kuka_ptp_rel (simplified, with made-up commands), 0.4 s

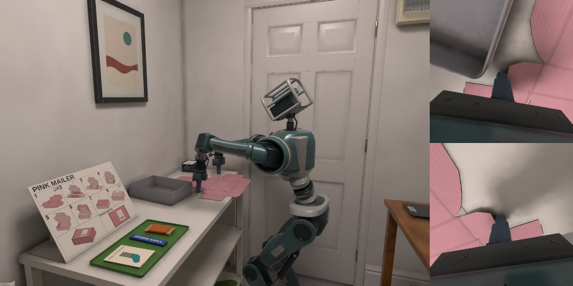R joints 83 23 -92 44 -91 82 -160, 624 -245 16, -1 0 -100, 2 -100 0, 0. L joints 102 24 -124 85 -81 61 -110, 533 137 17, 11 3 -99, 22 -97 0, 0. Torso joints 331. Base. Camera -405 1407 574, 53 -83 -17, -84 -54 -1

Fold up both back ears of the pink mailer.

R: PTP_REL {A1 0.43, A2 0.66, A3 6.45, A4 -2.65, A5 8.67, A6 3.83, A7 -4.30}
L: PTP_REL {A1 0.69, A2 5.85, A3 4.76, A4 3.09, A5 4.17, A6 -7.22, A7 -4.98}
L: GRIP(0.2)
SET_torso({t1 -1.2})
